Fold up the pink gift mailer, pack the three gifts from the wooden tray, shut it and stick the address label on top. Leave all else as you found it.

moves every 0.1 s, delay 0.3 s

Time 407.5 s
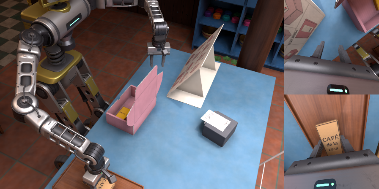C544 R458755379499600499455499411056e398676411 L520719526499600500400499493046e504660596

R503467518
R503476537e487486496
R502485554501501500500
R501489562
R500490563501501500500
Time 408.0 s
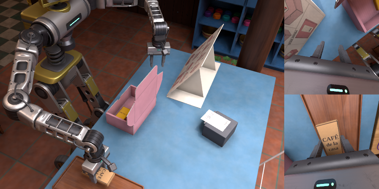C544 R459740385500600498455499411056e393671409 L520719526499600500400499493046e504660596

R501491563
R503490563501501500500
R508490563
R512491563
R517491561500501501500e538506506
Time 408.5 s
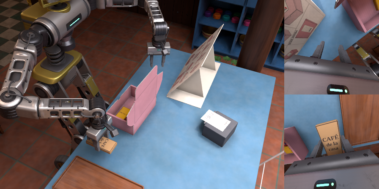C544 R459735414500600499454499411056e388668408 L520719526499600500400499493046e504660596

R521491559e546505510
R526493557501501500500e550507515
R531495555e552508520
R536497552
R540498550
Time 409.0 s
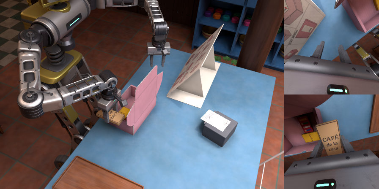C544 R468729450499600499452498412056e405671411 L520719526499600500400499493046e504660596

R542501546500501499500
R542503542500501499500
R535506532
R525507521
R513506509
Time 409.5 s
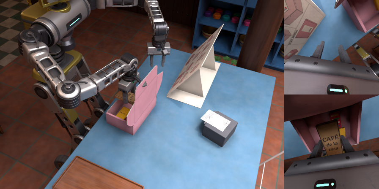C544 R488729477499600499451499413056e433675426 L520719526499600500400499493046e504660596

hold
R500500500
hold
R500502500
R500513499
